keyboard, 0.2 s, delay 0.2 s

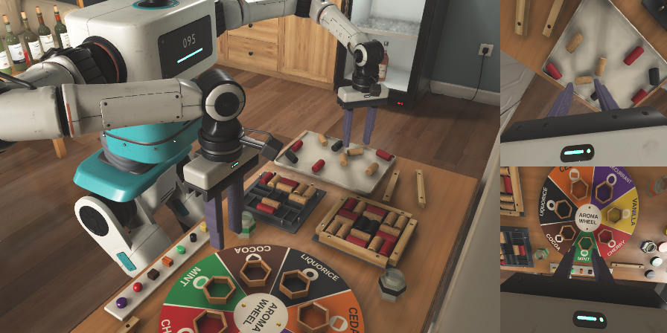R -46 501 552, 0 100 0, -59 0 -81, 40. L 303 618 1073, 0 100 1, -98 0 -22, 52. Base. Camera 668, -1 55 84, 100 1 0

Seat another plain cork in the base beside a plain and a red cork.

L> f5
